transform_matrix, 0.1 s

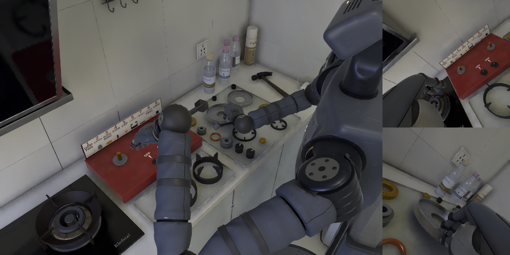R 450 -392 53, 21 -36 -91, 48 -77 42, 0, tips 15 44 122, 23 54 125, 6 55 126, -10 41 57, -22 41 51. L 494 150 365, 0 0 -100, -91 41 0, 96, tips 15 12 123, 21 -106 124, 4 -106 125, -13 -107 122, -28 -104 102. Base. Camera 158 683 1026, 30 -68 -67, -93 -38 -3
right matrix: 0.852 0.479 0.212 0.450 0.524 -0.770 -0.365 -0.392 -0.011 0.422 -0.907 0.053; gripper: 0.000; thumb: 0.015 0.044 0.122; index: 0.023 0.054 0.125; middle: 0.006 0.055 0.126; ring: -0.010 0.041 0.057; little: -0.022 0.041 0.051
left matrix: -0.407 -0.913 0.003 0.494 -0.913 0.407 -0.001 0.150 -0.001 -0.003 -1.000 0.365; gripper: 0.096; thumb: 0.015 0.012 0.123; index: 0.021 -0.106 0.124; middle: 0.004 -0.106 0.125; ring: -0.013 -0.107 0.122; little: -0.028 -0.104 0.102
base: 0.000 0.000 0.000

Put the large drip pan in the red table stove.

right matrix: 0.843 0.464 0.273 0.453 0.538 -0.721 -0.437 -0.387 -0.006 0.515 -0.857 0.074; thumb: 0.023 0.087 0.091; index: 0.018 0.028 0.110; middle: 0.004 0.028 0.107; ring: -0.011 0.041 0.057; little: -0.021 0.042 0.051
left matrix: -0.407 -0.913 0.004 0.494 -0.913 0.407 -0.001 0.150 -0.001 -0.004 -1.000 0.365
base: 0.000 0.000 0.001
